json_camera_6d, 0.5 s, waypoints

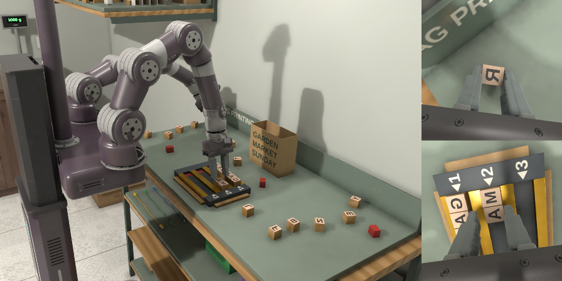R 31 114 1335, 8 96 26, -85 21 -49, 36. L 24 -107 1863, 51 77 38, -23 55 -81, 29. Base. Camera 1526, 2 -92 -40
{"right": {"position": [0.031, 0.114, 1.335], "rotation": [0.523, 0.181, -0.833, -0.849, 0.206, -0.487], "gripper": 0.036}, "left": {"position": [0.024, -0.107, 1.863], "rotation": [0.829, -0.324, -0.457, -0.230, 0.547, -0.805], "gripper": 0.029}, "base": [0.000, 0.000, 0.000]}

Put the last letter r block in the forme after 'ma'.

{"right": {"position": [0.120, 0.123, 1.254], "rotation": [0.530, 0.312, -0.788, -0.848, 0.193, -0.493], "gripper": 0.052}, "left": {"position": [0.007, -0.106, 1.744], "rotation": [0.803, -0.242, -0.544, -0.379, 0.497, -0.780], "gripper": 0.000}, "base": [0.000, 0.000, 0.000]}
